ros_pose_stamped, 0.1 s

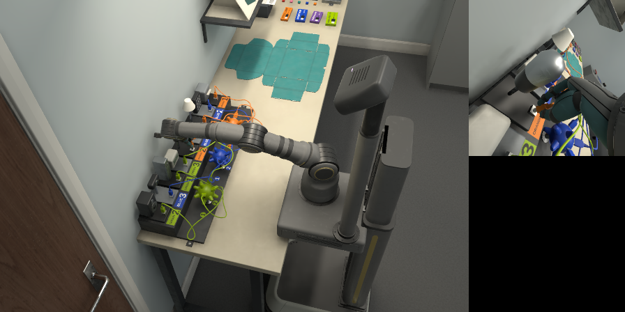R 580 -75 122, -7 3 -100, -12 -99 -2, 0, tips 5 31 104, 20 44 105, 6 38 53. Base. Camera -10 1020 1491, 23 -60 -77, -96 -28 -7
pose: {position: {x: 0.5795, y: -0.0749, z: 0.1222}, orientation: {x: -0.998, y: 0.059, z: 0.034, w: 0.013}}
gripper: {position: 0.0000}
thumb: {thumb_x: 0.0054, thumb_y: 0.0312, thumb_z: 0.1037}
index: {index_x: 0.0201, index_y: 0.0438, index_z: 0.1048}
middle: {middle_x: 0.0057, middle_y: 0.0380, middle_z: 0.0528}
base: {forward: 0.0000, left: 0.0000, turn_left: 0.000}

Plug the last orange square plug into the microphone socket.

pose: {position: {x: 0.5803, y: -0.0753, z: 0.1189}, orientation: {x: -0.998, y: 0.059, z: 0.034, w: 0.014}}
thumb: {thumb_x: 0.0144, thumb_y: 0.0487, thumb_z: 0.0976}
index: {index_x: 0.0165, index_y: 0.0306, index_z: 0.0985}
middle: {middle_x: 0.0057, middle_y: 0.0378, middle_z: 0.0529}
base: {forward: 0.0001, left: 0.0000, turn_left: 0.000}
